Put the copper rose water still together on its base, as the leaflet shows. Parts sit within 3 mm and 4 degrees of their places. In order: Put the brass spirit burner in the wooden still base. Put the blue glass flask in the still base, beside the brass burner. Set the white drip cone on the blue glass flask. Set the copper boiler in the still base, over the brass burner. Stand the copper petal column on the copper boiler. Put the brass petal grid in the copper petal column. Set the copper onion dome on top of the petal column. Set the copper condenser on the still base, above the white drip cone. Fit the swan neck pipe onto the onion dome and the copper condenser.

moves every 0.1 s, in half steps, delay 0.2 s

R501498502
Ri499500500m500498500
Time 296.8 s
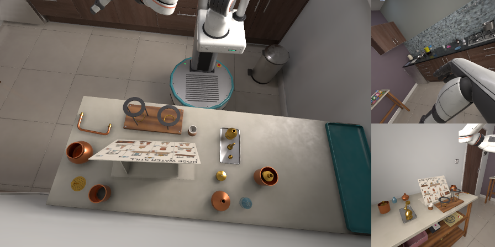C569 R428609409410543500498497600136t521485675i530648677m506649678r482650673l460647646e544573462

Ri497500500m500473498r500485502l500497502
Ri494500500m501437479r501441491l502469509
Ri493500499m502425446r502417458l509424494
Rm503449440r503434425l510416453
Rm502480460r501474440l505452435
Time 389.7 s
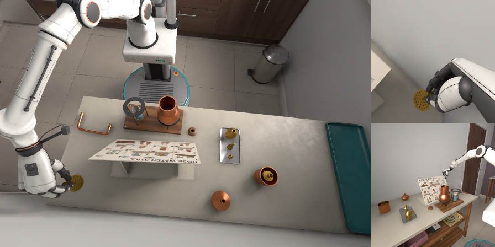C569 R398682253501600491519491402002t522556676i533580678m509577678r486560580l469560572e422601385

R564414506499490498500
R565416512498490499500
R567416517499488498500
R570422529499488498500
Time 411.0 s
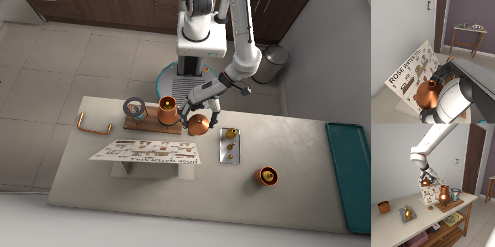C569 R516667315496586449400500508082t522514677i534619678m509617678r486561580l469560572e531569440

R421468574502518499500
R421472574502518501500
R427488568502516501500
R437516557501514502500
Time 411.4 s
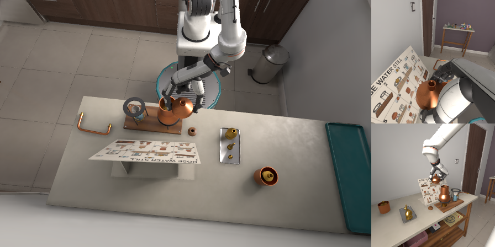C569 R499661330491586450402501519082t522514677i534619678m509617678r486561580l469560572e526565454

R455536539501510502500
R478542518
R495530505
R501514502
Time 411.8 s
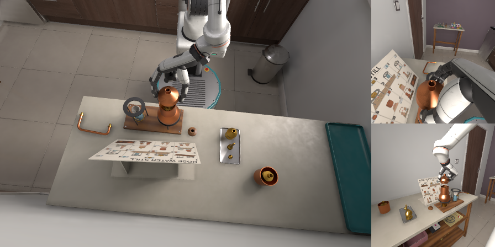C569 R489665339488586451403501525082t522514677i534619678m509617678r486561580l469560572e525565457

hold
hold
hold
R499502502
R498506501498500501500t501520498
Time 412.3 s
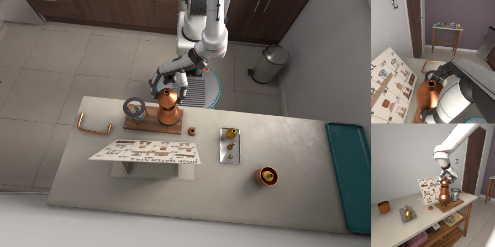C569 R489669339487586451403500526082t522514677i534619678m509617678r486561580l469560572e525565456

R496508501499500502500
R498508501499500502500
R498508501
R499508502
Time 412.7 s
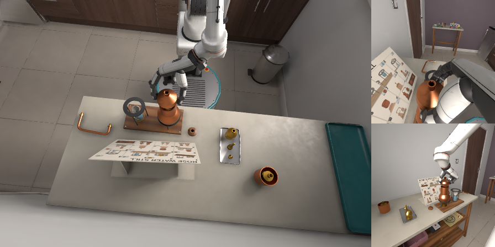C569 R489671339486586451403499526082t521514677i534619678m509617678r486561580l469560572e525565454

R499508502
R501508502
R501508502
R499508502
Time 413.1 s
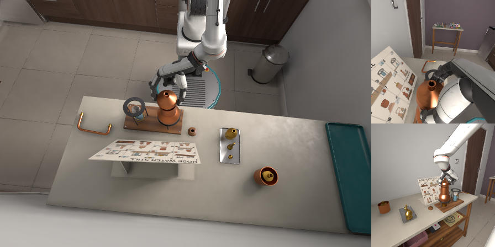C569 R489673339486586450403499526082t521514677i534619678m509617678r486561580l469560572e525566453

R499508504
R499506502
hold
R499500502
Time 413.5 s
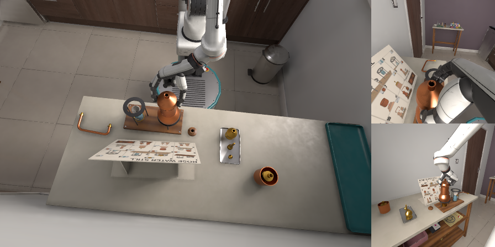C569 R489675339486586450403499526082t521514677i534619678m509617678r486561580l469560572e525566452

hold
R501498502
R501500502t501515499i500492499m500494499
Rt500505500i500497500m500498500
R499498502t500499500i500501500m500501500
Rt500499500m500501500
Rt500498500i499502500m500502500
Rt500498500i500502500m500502500
